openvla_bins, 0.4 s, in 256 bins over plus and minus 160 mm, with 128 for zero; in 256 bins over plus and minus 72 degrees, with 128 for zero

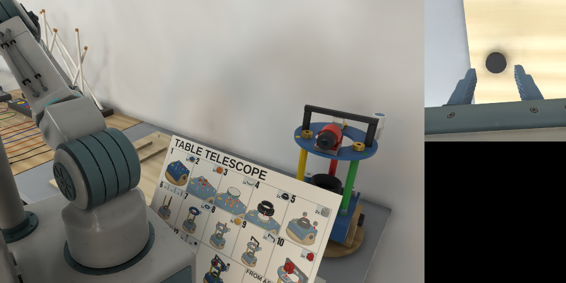R -447 62 1108, -1 89 45, 84 25 -48, 54. Base. Camera 619, 1 -89 -45

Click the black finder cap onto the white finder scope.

128 146 137 128 128 128 124 128 128 128
